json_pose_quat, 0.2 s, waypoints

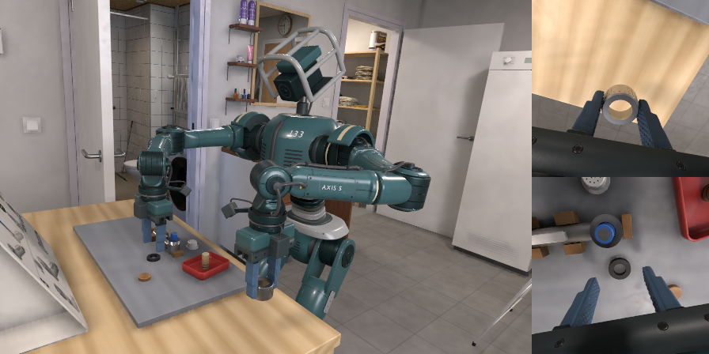R 542 -33 63, -1 0 -100, 0 100 0, 58. L 519 341 106, -1 0 -100, -100 0 1, 43. Base. Camera 963 755 467, -70 -67 -24, -70 71 7
{"right": {"position": [0.542, -0.033, 0.063], "rotation": [0.003, 0.001, -1.000, -0.002], "gripper": 0.058}, "left": {"position": [0.519, 0.341, 0.106], "rotation": [0.003, 0.708, -0.707, -0.003], "gripper": 0.043}, "base": [0.000, 0.000, 0.000]}

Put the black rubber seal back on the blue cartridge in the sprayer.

{"right": {"position": [0.542, -0.034, 0.048], "rotation": [0.000, 0.001, -1.000, -0.002]}, "left": {"rotation": [0.002, 0.707, -0.707, -0.003], "gripper": 0.034}}
